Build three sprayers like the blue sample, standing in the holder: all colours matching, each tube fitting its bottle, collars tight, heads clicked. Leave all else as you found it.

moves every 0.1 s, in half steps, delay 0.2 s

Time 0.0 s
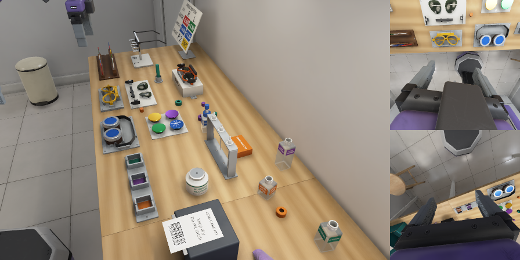C537 R398578364500600500491500600094e354535294 L409585487500600500509500400094e330546512

hold
B500500495
B500500482
L501500498 B500500465
R499500496 B500500449
R500500494 L502498494 B500500438
L502498494 B500500433
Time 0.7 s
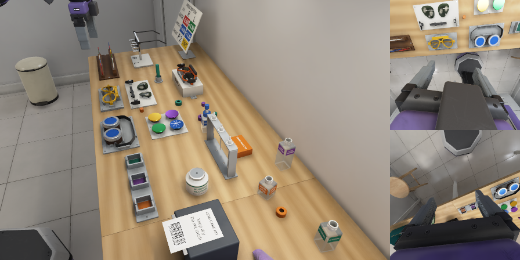C537 R394578353500600500503500600094e344535289 L419585473500600500497500400094e341546508

R499500497 B500500435
B500500441
B500500451
L499500504 B500500465
R501500503 B500500483
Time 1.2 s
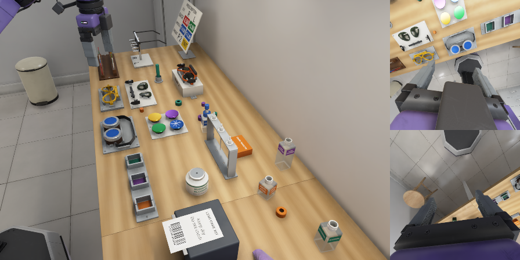C537 R384578333500600500523500597094e319535280 L433585445500600501477501403094e367546494

B504500496
L498500506 B512500502
R503500503 B524500502
B535500501
B545500501
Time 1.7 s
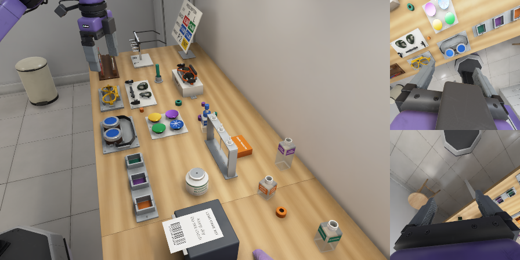C537 R388577329501600500526500597094e321535278 L440585441501600500474500403094e374546491

B553500501
B559500501
B563500500
B566500501
B566500501
